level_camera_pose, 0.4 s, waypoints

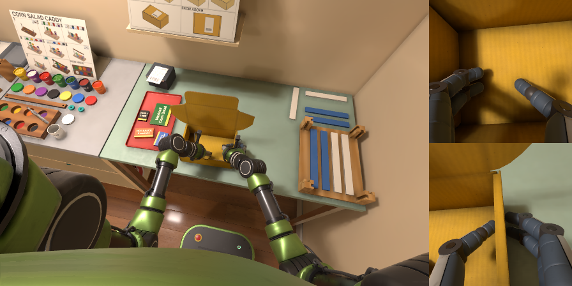R 91 852 431, 12 70 71, 99 -1 -16, 9, tips 0 -12 144, 12 14 146, -12 14 145. L -71 869 419, 6 89 46, 95 9 -31, 43, tips 0 29 144, 12 -32 146, -12 -31 146. Base. Camera 891, 0 89 46, 100 0 0
R523713358512570571599499484009t500500500i500500500m500500500 L482717355506589546595509469043t500500500i500500500m500500500 B500500500

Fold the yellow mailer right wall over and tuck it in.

R523712358512569572599499485027t500489501i500507501m500507501 L482720354506589545595509469049t500505501m500499500
